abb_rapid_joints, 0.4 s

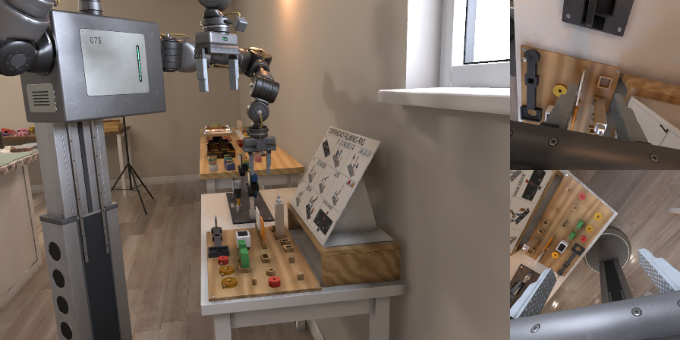R joints 143 -11 -131 99 -30 44 -155, 457 28 508, 0 0 -100, 0 -100 0, 110. L joints 80 75 -111 129 -67 -21 90, 307 434 206, 0 0 -100, 77 64 0, 46. Torso joints 901. Base. Camera 1091 -810 512, -53 82 -20, 84 54 -4
T_ROB_R: MoveAbsJ [142.7,-10.7,-131.0,99.2,-29.9,43.7,-155.4], vmax, fine, tool0;
T_ROB_R: g_MoveTo 110.0;
T_ROB_L: MoveAbsJ [79.7,74.9,-110.6,129.0,-66.9,-21.0,89.8], vmax, fine, tool0;
T_ROB_L: g_MoveTo 46.0;
Set_torso [901.4];
Set_base [0.0,0.0,0.0];

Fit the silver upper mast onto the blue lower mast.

T_ROB_R: MoveAbsJ [142.8,-10.7,-131.0,99.2,-29.9,43.8,-155.4], vmax, fine, tool0;
T_ROB_L: MoveAbsJ [78.0,59.7,-107.7,117.0,-67.0,-17.9,94.1], vmax, fine, tool0;
Set_base [0.2,0.0,0.0];
